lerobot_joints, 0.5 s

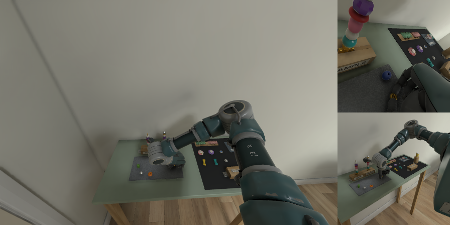R joints 98 38 -125 113 68 -94 157, 466 -207 2, 0 -1 -100, 19 -98 1, 2, tips 18 34 106, 18 58 108, 7 44 65, -10 40 58, -21 40 53. Torso joints 630. Base. Camera 137 -37 573, 79 -32 -53, -38 -93 0
{"j1.pos": 98.3, "j2.pos": 38.5, "j3.pos": -125.1, "j4.pos": 113.3, "j5.pos": 68.0, "j6.pos": -94.5, "j7.pos": 157.2, "grip.pos": 2, "thumb_x.pos": 17.8, "thumb_y.pos": 34.0, "thumb_z.pos": 106.0, "index_x.pos": 18.3, "index_y.pos": 57.8, "index_z.pos": 107.9, "middle_x.pos": 6.6, "middle_y.pos": 44.0, "middle_z.pos": 64.6, "ring_x.pos": -10.0, "ring_y.pos": 40.5, "ring_z.pos": 58.3, "little_x.pos": -21.1, "little_y.pos": 40.0, "little_z.pos": 52.9, "t1.pos": 629.8, "forward.pos": 0.0, "left.pos": 0.0, "turn_left.pos": 0.0}

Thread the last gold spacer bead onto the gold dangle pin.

{"j1.pos": 106.1, "j2.pos": 37.8, "j3.pos": -120.9, "j4.pos": 113.0, "j5.pos": 74.5, "j6.pos": -98.0, "j7.pos": 148.8, "grip.pos": 0, "thumb_x.pos": 18.3, "thumb_y.pos": 37.3, "thumb_z.pos": 105.0, "index_x.pos": 18.9, "index_y.pos": 54.2, "index_z.pos": 106.3, "middle_x.pos": 6.6, "middle_y.pos": 44.9, "middle_z.pos": 64.7, "ring_x.pos": -10.1, "ring_y.pos": 42.6, "ring_z.pos": 57.1, "little_x.pos": -21.0, "little_y.pos": 40.9, "little_z.pos": 52.0, "t1.pos": 628.0, "forward.pos": -0.1, "left.pos": 0.1, "turn_left.pos": 0.0}
